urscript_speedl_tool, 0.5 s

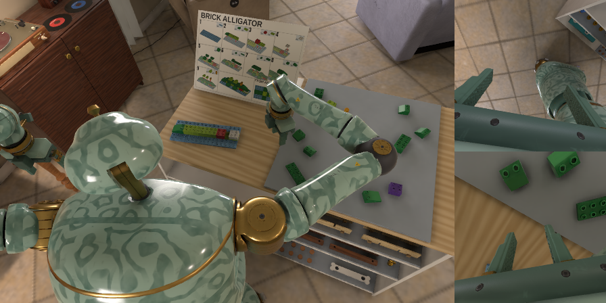R 89 790 595, -1 100 2, 33 2 -94, 45. L -576 661 428, 0 100 0, 100 0 -4, 110. Base. Camera 857, -9 82 56, 99 11 0

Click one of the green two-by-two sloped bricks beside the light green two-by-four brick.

speedl(in_tool([0.137, 0.113, 0.006, 0.00, -0.01, -0.61]), a=5) # right
rq_move(152) # right
speedl(in_tool([0.000, 0.000, 0.000, 0.00, 0.00, 0.00]), a=5) # left
rq_move(0) # left
set_base([0.000, 0.000, 0.000])
